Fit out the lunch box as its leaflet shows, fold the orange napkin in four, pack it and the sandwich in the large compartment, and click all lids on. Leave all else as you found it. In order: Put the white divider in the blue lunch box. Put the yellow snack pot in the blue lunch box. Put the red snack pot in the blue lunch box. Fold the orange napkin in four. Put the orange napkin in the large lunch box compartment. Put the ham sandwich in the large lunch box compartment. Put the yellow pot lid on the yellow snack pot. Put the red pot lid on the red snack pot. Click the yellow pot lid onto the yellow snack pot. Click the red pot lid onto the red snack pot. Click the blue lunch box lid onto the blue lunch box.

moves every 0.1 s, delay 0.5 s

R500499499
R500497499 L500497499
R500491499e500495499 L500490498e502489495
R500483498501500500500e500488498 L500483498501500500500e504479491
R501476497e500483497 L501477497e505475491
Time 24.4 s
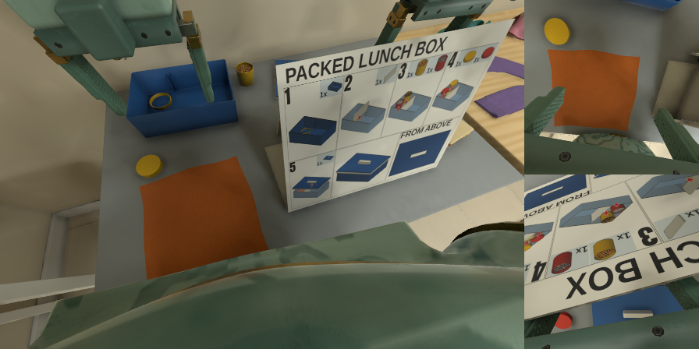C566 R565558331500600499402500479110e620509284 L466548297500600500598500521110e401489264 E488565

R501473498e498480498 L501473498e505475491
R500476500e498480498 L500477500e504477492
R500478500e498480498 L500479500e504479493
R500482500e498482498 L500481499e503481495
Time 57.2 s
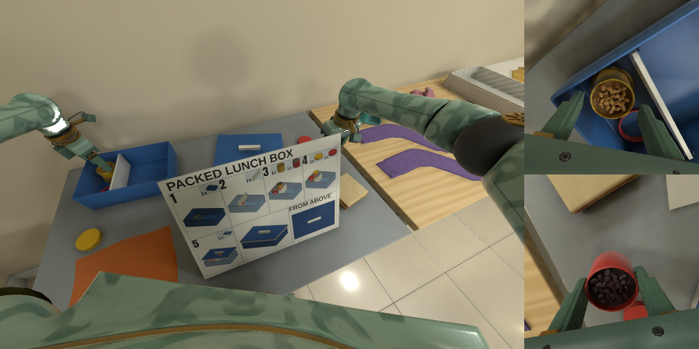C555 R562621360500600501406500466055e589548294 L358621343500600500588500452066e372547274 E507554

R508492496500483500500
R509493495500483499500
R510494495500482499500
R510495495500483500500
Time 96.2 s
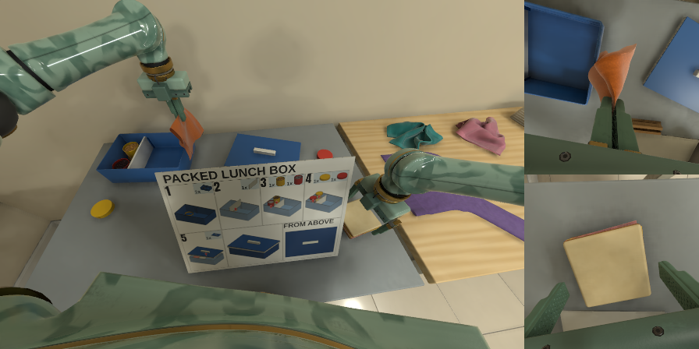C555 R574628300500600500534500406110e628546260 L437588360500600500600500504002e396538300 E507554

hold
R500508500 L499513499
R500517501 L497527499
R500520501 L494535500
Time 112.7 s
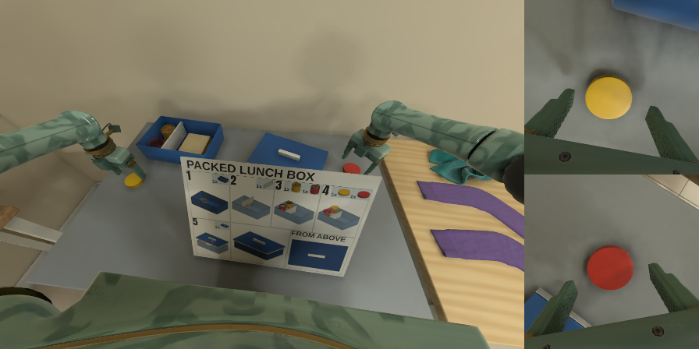C555 R585633349500600500556500417087e606555283 L381633338500600500598500481088e371554270 E507554

R500514502500500500500 L498514499
R501508500 L499507499
hold
hold
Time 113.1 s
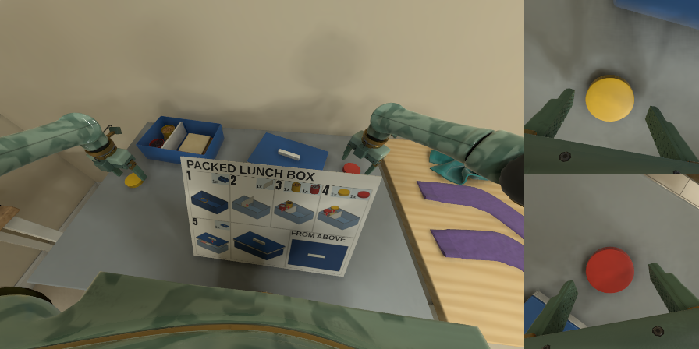C555 R585636350500600500556500417087e605556284 L380635338500600500598500481088e371555271 E507554

R500500500500500500463 L500500500500500500462
L500500500
hold
R500499499
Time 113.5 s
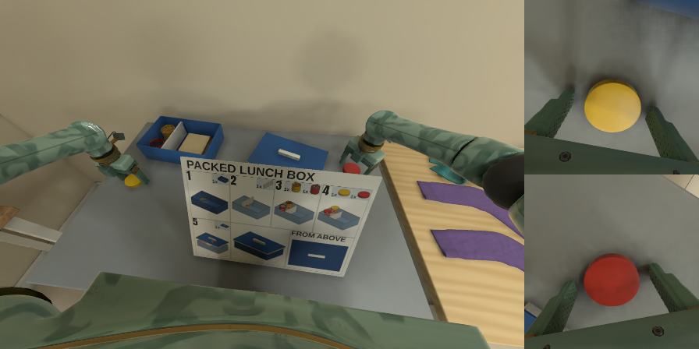C555 R585641350500600500556500417087e603559284 L379640338500600500598500481088e372557271 E507554

hold
hold
hold
hold
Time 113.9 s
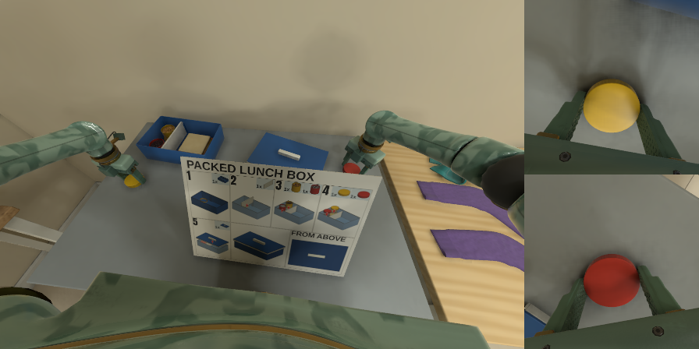C555 R585641350500600500556500417062e602560284 L379640338500600500598500481062e372557271 E507554

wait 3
R500483500 L499482499
R500466499e510479499 L497465500500501500500
R500455498e512473498 L490456501500505500500
R500454498e510475498 L482457504500509500500
R499459500 L470466508500514500500
R499469500 L462478510499516500500
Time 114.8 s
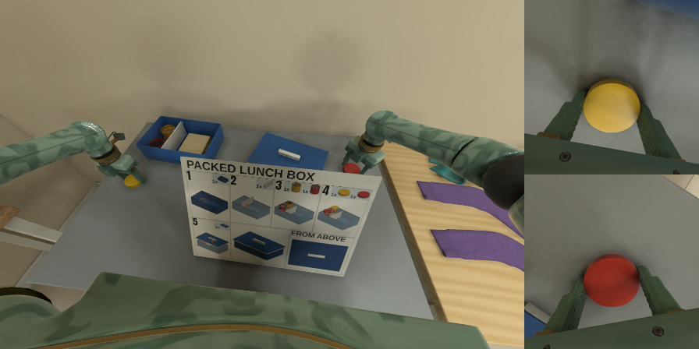C555 R585641350500600500556500417062e603560284 L379640338500600500598500481062e372557271 E507554

R500484499 L465489510500514500500
L473496508500511501500
L485499504
L495500501
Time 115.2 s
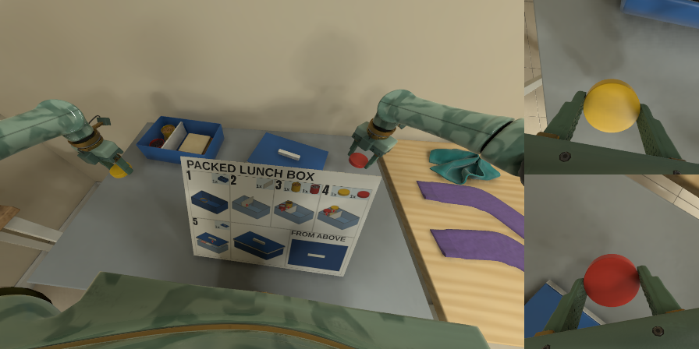C555 R585623350500600500556500417062e608549283 L375623339500600501597500474062e370551268 E507554

R500499500
hold
B500500499
B499504492
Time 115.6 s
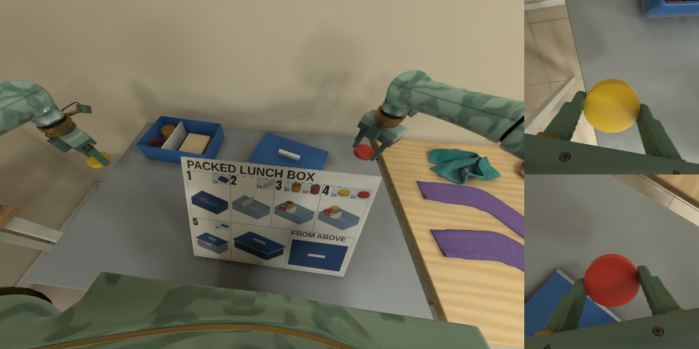C555 R585615350500600500556500417062e609545283 L360617343501600499589499454062e372551272 E507554

B497511479
B496519465
L499500499 B494525452
B493530441
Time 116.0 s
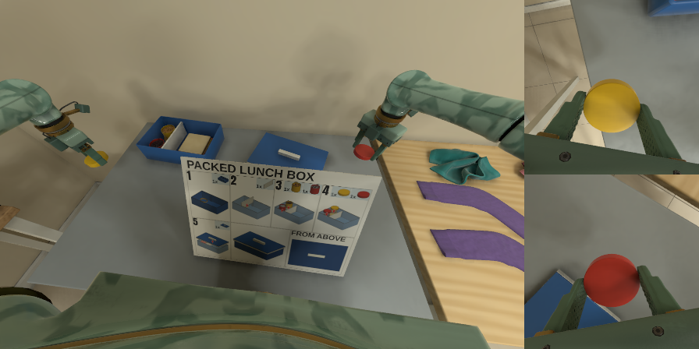C555 R585615350500600500556500417062e609545283 L359617343500600500588500453062e372551273 E507554

B493534435
B493536431
B493536431
B493535433
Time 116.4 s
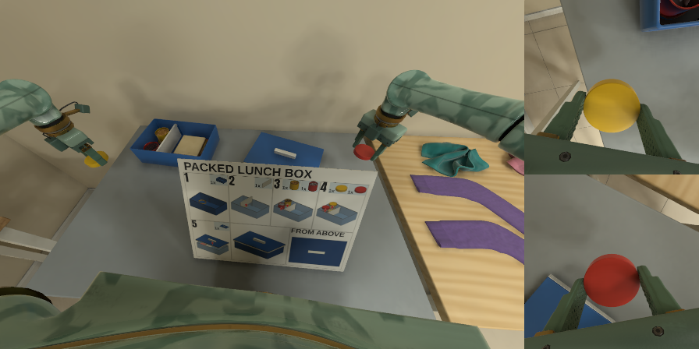C555 R585615350500600500556500417062e608545283 L359617343500600500588500453062e372551273 E507554

B493531440
L501499500501501500500 B494527448
B495520461
B497513474
